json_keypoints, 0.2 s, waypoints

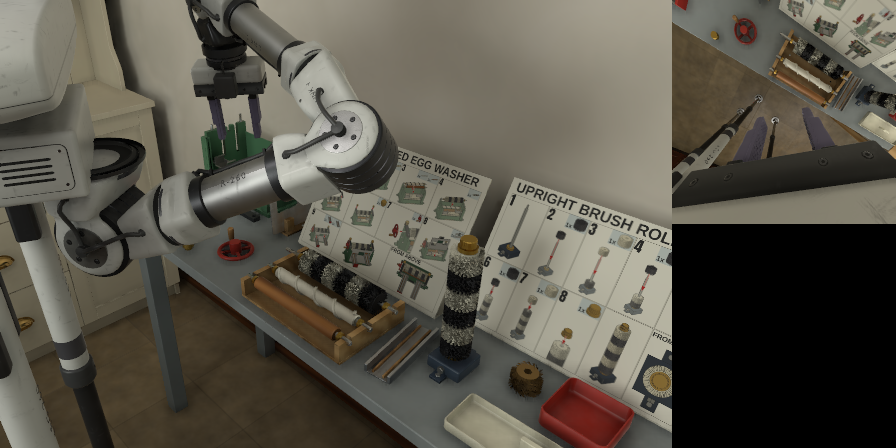R 459 193 1183, 9 9 -99, 93 -35 5, 50. Base. Camera 323 -749 1529, 27 83 -49, 95 -31 0
{"arm": {"points": [447.7, 182.1, 1301.8, 426.0, 205.3, 1180.9, 491.5, 180.8, 1184.8]}, "base": [0.0, 0.0, 0.000]}

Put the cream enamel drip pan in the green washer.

{"arm": {"points": [470.2, 143.9, 1280.0, 454.9, 168.8, 1158.4, 519.4, 141.9, 1165.1]}}
